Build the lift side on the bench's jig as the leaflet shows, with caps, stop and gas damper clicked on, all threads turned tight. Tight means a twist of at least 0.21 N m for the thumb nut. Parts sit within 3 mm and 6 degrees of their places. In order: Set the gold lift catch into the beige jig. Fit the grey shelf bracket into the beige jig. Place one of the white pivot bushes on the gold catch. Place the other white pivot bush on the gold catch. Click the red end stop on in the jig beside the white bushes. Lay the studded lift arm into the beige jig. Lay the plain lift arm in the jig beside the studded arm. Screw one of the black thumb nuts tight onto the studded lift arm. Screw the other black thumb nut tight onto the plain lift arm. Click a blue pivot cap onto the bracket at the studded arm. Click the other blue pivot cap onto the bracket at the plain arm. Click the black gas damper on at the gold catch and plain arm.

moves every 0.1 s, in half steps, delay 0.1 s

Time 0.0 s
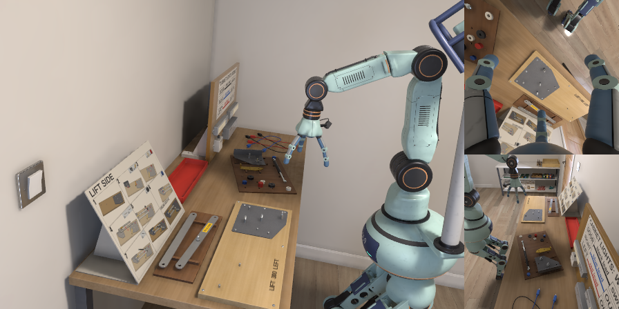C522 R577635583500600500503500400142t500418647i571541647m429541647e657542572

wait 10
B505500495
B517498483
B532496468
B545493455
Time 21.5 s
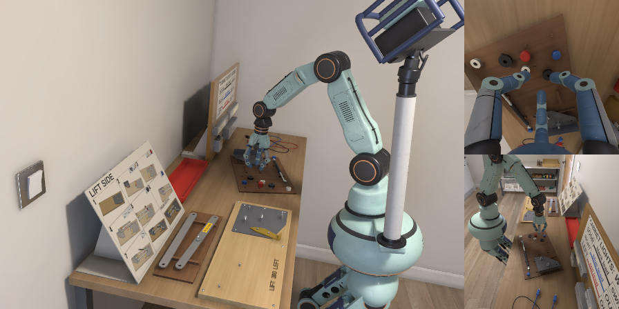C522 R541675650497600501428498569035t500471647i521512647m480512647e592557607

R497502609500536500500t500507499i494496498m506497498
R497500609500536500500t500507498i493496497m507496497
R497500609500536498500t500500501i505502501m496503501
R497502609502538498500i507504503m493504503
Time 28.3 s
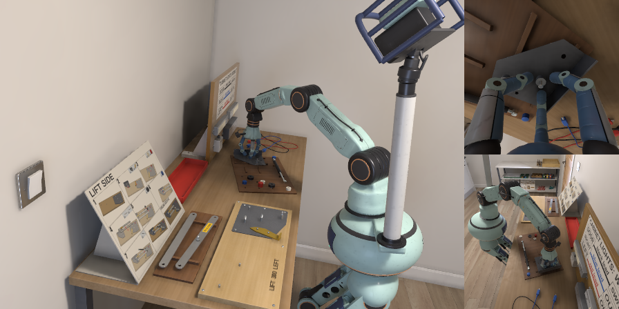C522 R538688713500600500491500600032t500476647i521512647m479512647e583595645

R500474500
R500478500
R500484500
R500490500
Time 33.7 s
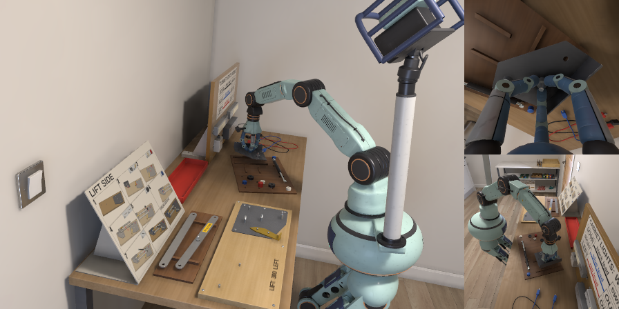C522 R537678707500600500488500599012t500487646i511507644m487508646e584587640

R488482404500484500500m522487485
R488490396498482500500i480489487m522486484
R487496391498482500500
R487498391498484498500t500519489i479488486m523485483
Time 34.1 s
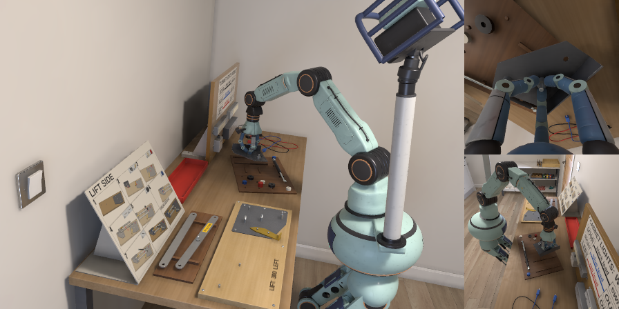C522 R535675690500600500478500598012t500487646i511507644m487508646e585573627

R489496392498484498500
R489496392498482500500
R487496391500482500500
R487498391500484500500
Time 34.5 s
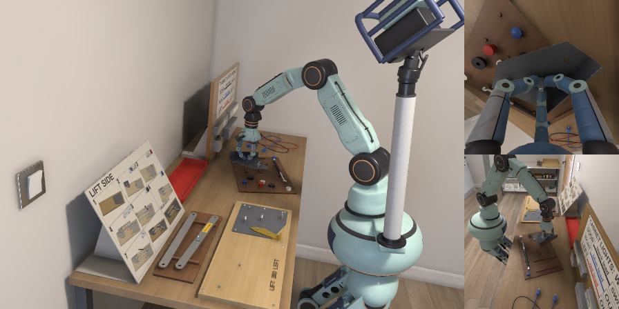C522 R533674667500600500466500594011t500487646i511507644m487508646e586564614

R486498393498484500500
R488496394498482500500
R488496394498482500500
R487498391498482500500
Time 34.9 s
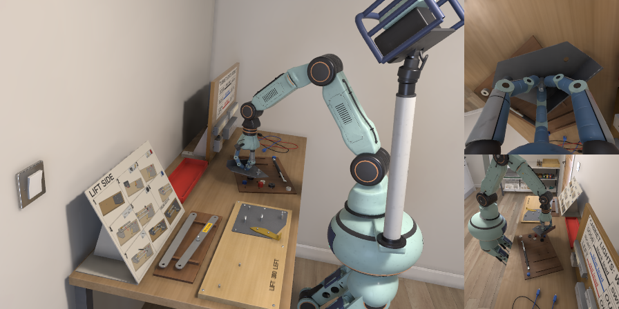C522 R530675643500600501454500589011t500487646i511507644m487508646e587558603

R487498391498482500500
R486496393498484500500t500518489i480488486
R487496391498484500500
R487498391498482500500
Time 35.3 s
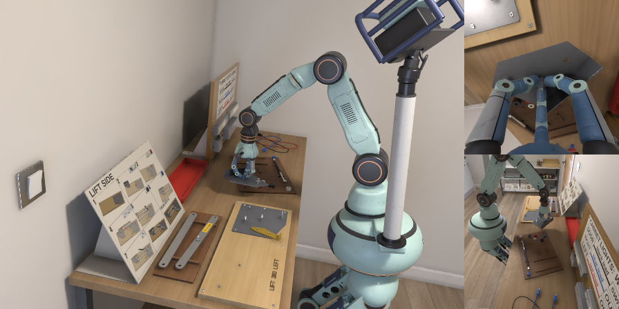C522 R528674620500600501442500582011t500487646i511507644m487508646e588555593

R489498392498482500500
R487498391498482500500
R486498393500484500500
R487498391498484500500
